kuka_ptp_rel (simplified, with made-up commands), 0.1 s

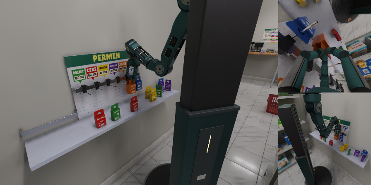R joints -42 16 110 -32 -106 -122, 395 233 223, -6 11 -99, -88 47 11, 2, tips 0 -8 152, 10 6 153, -7 4 152. Torso joints 843. Base. Camera -556 385 508, 90 -19 -38, -21 -98 -3

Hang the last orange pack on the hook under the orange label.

GRIP(14.5)
SET_thumb({thumb_x 0.0, thumb_y -7.1, thumb_z 1.0})
SET_index({index_x 7.0, index_y 4.0, index_z 1.0})
SET_middle({middle_x -6.1, middle_y 4.0, middle_z 1.0})
